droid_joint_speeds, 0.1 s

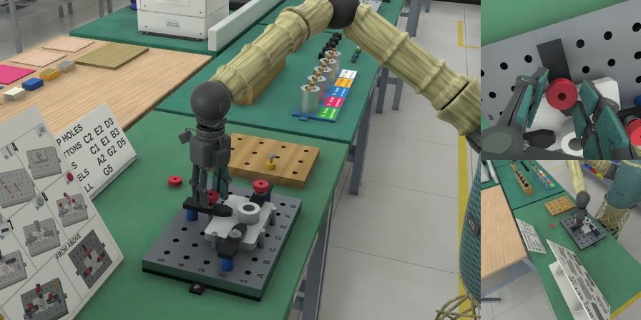R joints 126 27 53 93 -58 -73 -76, 789 -98 119, 0 -1 -100, -80 -60 1, 44. Torso joints 583. Base. Camera 780 1008 815, -5 -88 -48, -100 4 3

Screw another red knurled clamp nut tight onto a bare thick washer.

[-0.20, 0.13, 0.32, 0.02, -0.28, -0.19, -1.81, 0.61, 0.005, 0.000, 0.000, 0.00]
